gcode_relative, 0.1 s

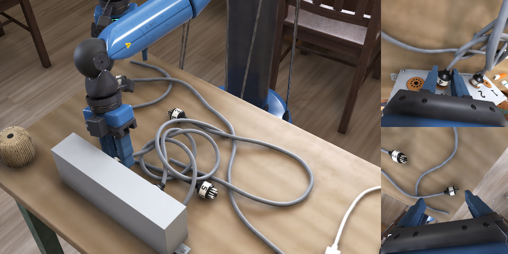R 447 -62 105, 7 7 -100, 59 -81 -1, 94. L 676 104 47, 21 29 -94, -4 96 29, 32. Camera 1128 595 804, -58 -40 -72, -54 84 -3

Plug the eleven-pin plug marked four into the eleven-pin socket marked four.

T1 G91 G1 X0.4 Y-0.2 Z0.0
T2 G91 G1 X-0.7 Y0.5 Z-0.2 A0.0 B0.1 C0.0 S47.3
